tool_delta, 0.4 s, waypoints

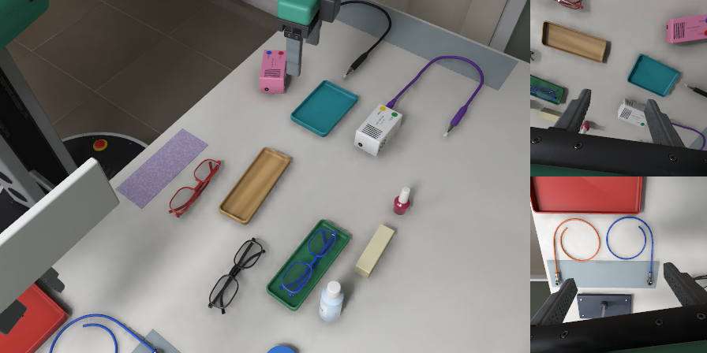R -310 566 186, 0 100 0, 45 0 89, 110. L 38 530 601, -3 100 -1, 41 3 91, 68. Camera 756, -3 82 57, 100 4 0

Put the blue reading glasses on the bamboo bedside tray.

R500499500500500500500 L458432542528518454476
